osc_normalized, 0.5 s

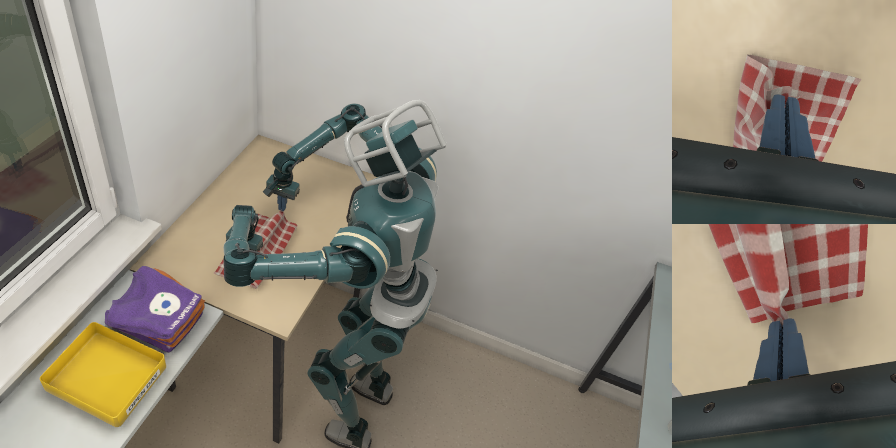R 469 -138 105, 2 -1 -100, 100 6 2, 2. L 453 153 106, 1 1 -100, 100 5 1, 2. Base. Camera -294 1312 1649, 25 -67 -70, -91 -42 7

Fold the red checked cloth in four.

[0.260, 0.012, -0.170, 0.007, 0.021, -0.003, 1.00, 0.252, 0.017, -0.169, -0.016, 0.015, 0.005, 1.00, 0.000, 0.000, 0.000]
